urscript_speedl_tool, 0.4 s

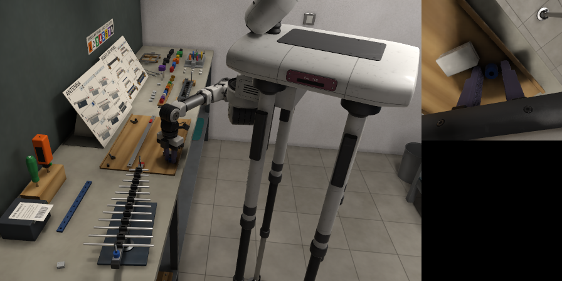R -136 895 1267, 0 100 0, 81 0 -58, 28. Base. Camera 917, 2 53 85, 100 -4 0

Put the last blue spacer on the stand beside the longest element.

speedl(in_tool([0.000, 0.000, 0.000, 0.00, 0.00, 0.00]), a=5)
rq_move(255)
set_base([0.000, 0.000, 0.000])
